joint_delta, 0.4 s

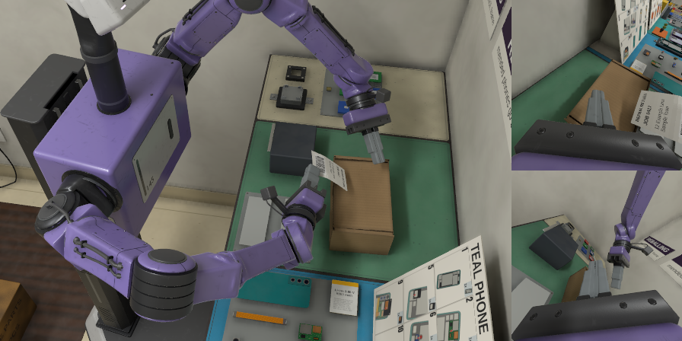R joints 117 26 44 107 -129 48 139, 452 91 169, -4 100 -8, 44 9 89, 0. L joints 146 2 -13 106 102 -62 67, 585 203 139, 49 -65 -58, -80 -60 0, 0. Torso joints 736. Base. Camera 567 -673 1107, -20 60 -77, 95 30 0

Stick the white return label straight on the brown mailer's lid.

R477403438285413658603499 L502499500501500500500501 B500500500
